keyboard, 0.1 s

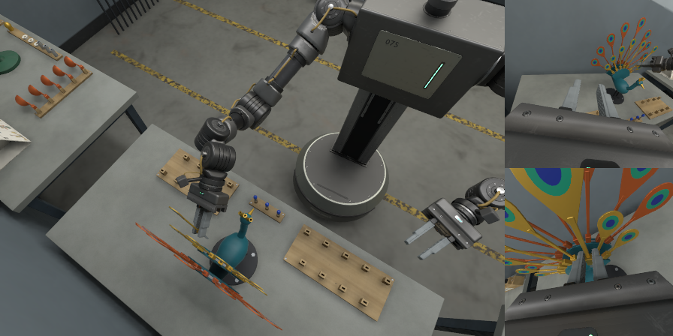R -172 759 181, -28 50 -82, -77 40 50, 13. L 357 684 120, -83 20 -53, -54 0 84, 30. Base. Camera 1031, -3 90 44, 100 4 0

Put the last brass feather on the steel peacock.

R> a1 f2 s11 x5
